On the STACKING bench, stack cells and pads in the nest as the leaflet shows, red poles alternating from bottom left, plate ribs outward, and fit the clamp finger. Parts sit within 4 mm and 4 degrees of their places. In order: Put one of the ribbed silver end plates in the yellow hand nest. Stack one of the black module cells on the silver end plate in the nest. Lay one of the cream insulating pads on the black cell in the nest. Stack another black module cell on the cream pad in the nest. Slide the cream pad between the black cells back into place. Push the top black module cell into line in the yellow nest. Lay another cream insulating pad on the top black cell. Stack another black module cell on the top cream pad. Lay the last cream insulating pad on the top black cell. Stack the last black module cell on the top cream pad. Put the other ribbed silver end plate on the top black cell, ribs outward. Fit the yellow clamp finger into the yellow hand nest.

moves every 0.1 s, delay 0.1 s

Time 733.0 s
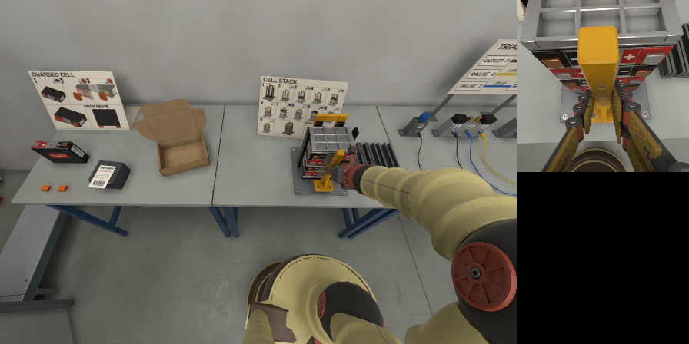C559 R573676355501580559600500499023e552542248

R502506503
R501501509501500500500
R501499510
R501498508
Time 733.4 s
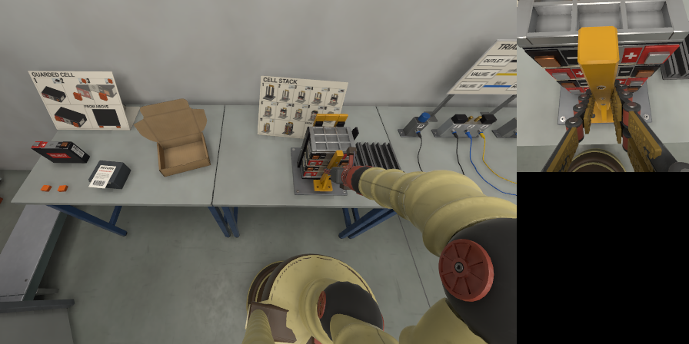C559 R574679357500580560600500500023e552546250

R500496503
R500496500
hold
hold
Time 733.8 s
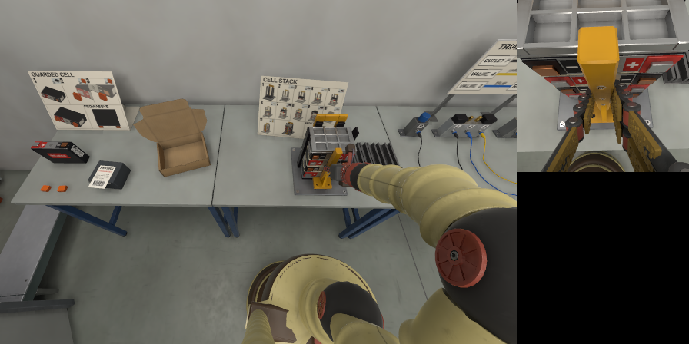C560 R574679360500580560600500500023e553546251

hold
hold
R500497498
R500496497
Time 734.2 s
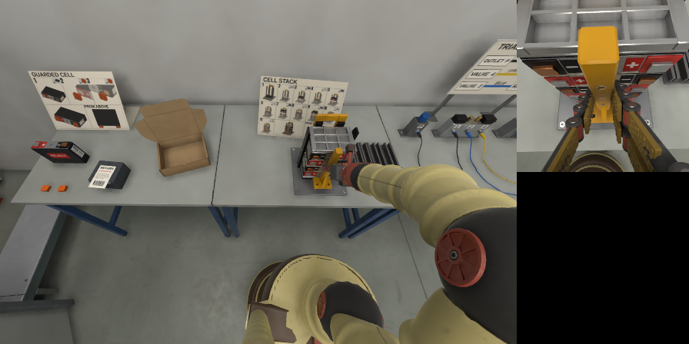C560 R574679360500580560600500500023e553546251

hold
hold
hold
R501500499
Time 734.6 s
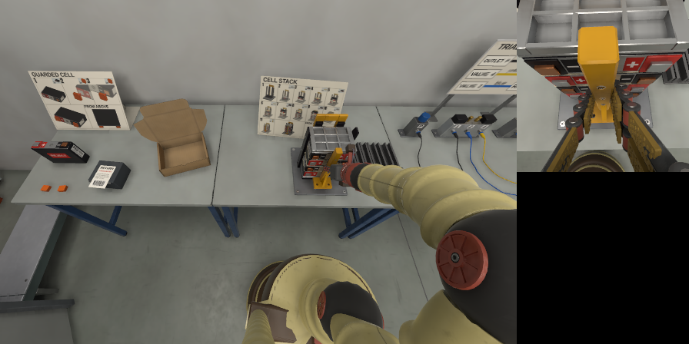C559 R574679359500580560600500500023e553546251

R501502500500501500500
R501503499
R501504499
R501506498
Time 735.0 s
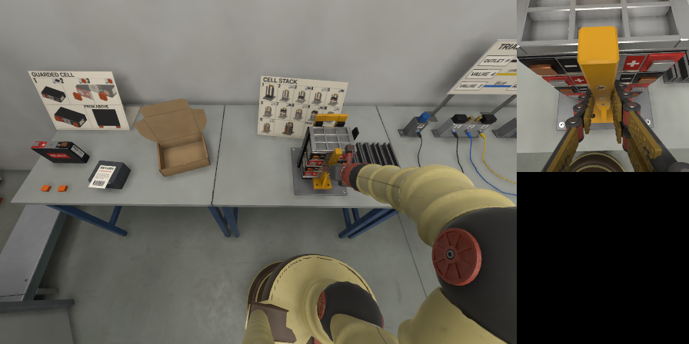C560 R574681360501580560600499499023e553547252

R501507499
R500507499
R500508498
R501505498
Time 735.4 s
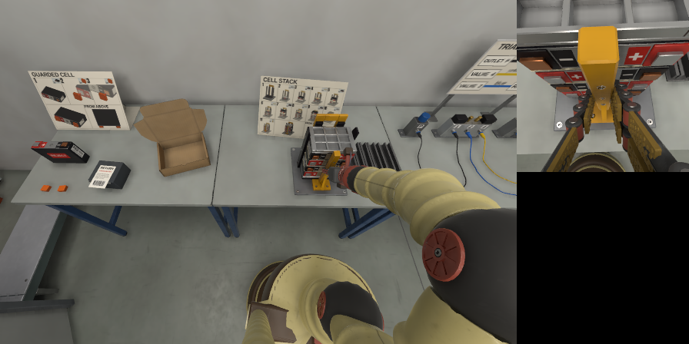C559 R574685360501580560600500499023e553551253

R501503498
hold
hold
R501503499500500500518
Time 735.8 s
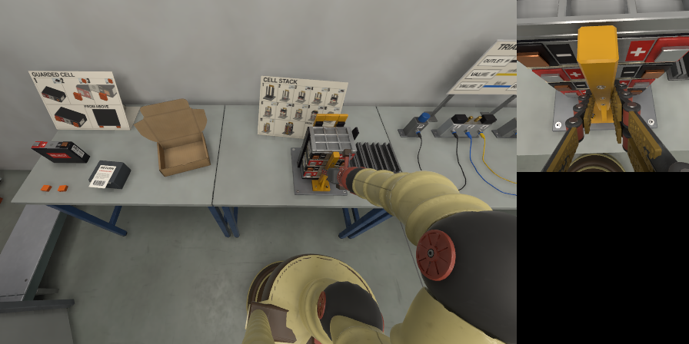C559 R574687360501580560600500499023e553552253

hold
hold
hold
hold
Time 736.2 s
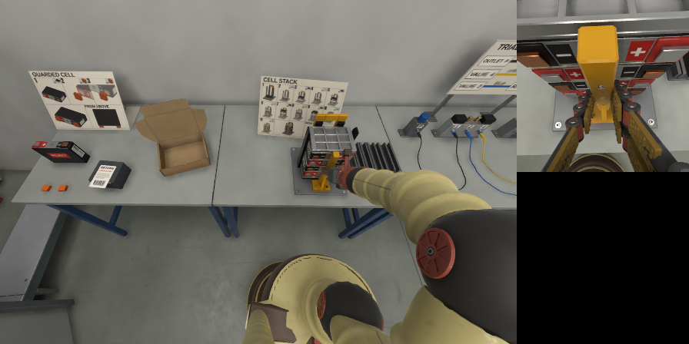C559 R574687361501580560600500499023e553553254

hold
hold
hold
R500497496
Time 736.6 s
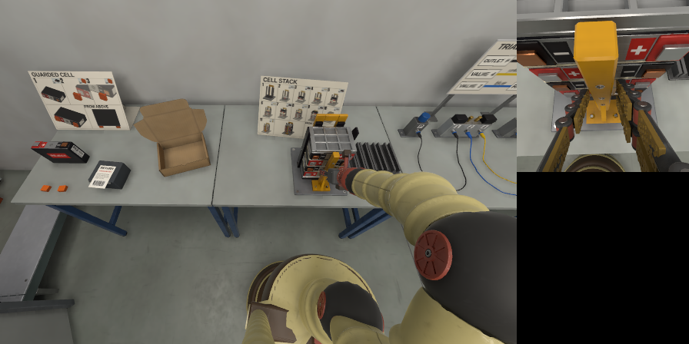C559 R574688360501580560600499499041e553553253

R500488490
R500476482
R500464474
R500458469
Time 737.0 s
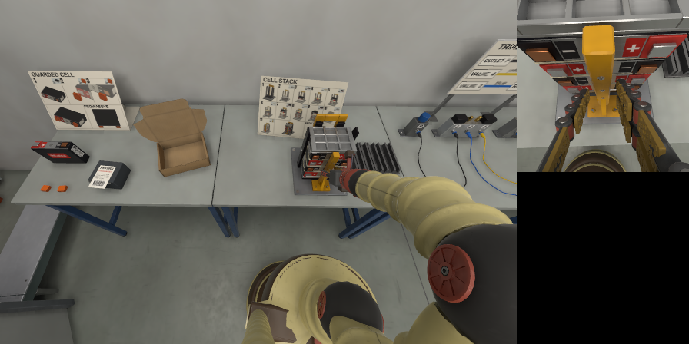C560 R574681355501580560600499499041e552549249

R500456467
R500458468499499500529
R501464472
R501472478e489484474
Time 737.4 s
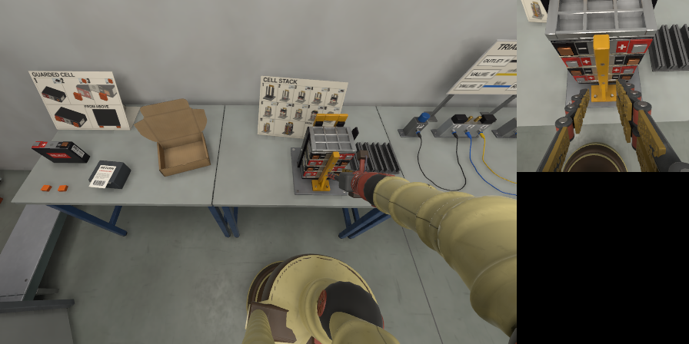C559 R573663342501579561600499499041e547534235

R501484488
hold
hold
R501499499
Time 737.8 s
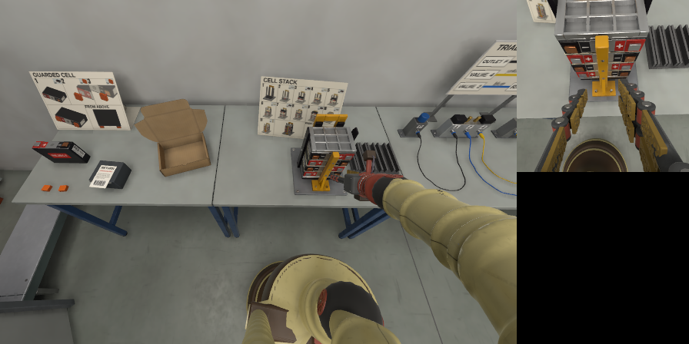C559 R574658338501580560600499500051e544531228

hold
hold
hold
hold
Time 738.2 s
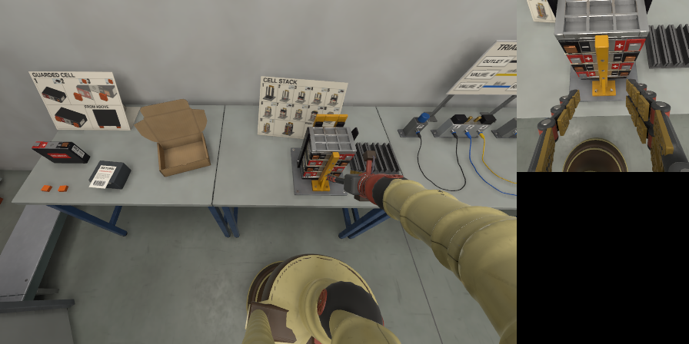C559 R573658338501580560600499500070e544530227

hold
hold
hold
hold
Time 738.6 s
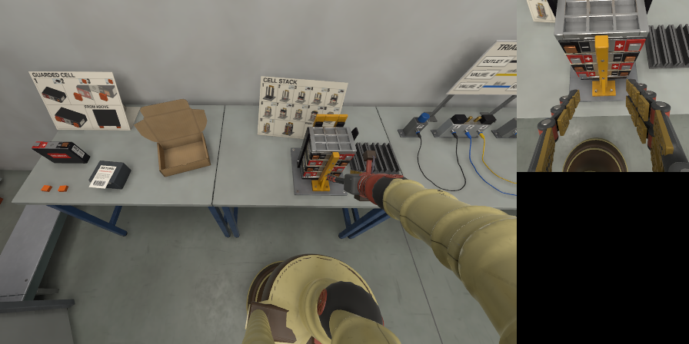C559 R573658338501580560600499500070e544530227

hold
hold
hold
hold
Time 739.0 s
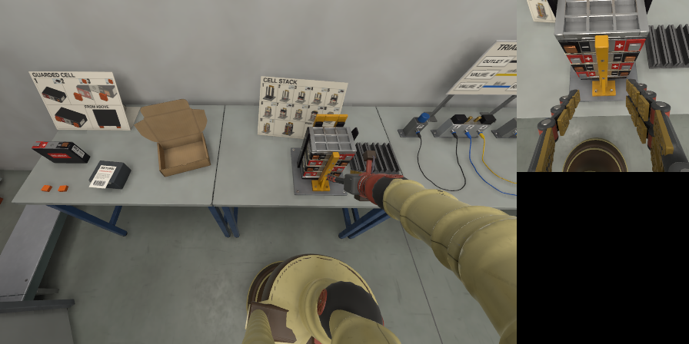C559 R573658338501580560600499500070e544530227

hold
hold
hold
hold
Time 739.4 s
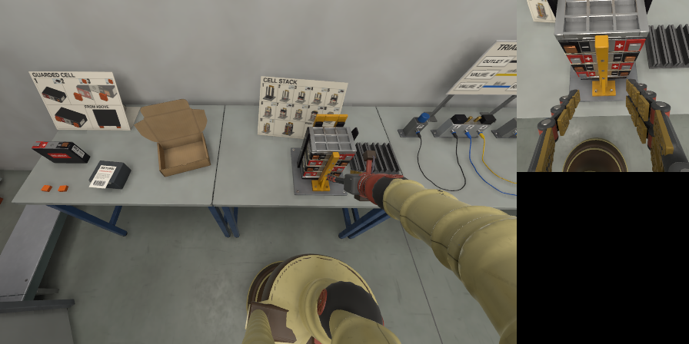C559 R573658338501580560600499500070e544530227

done
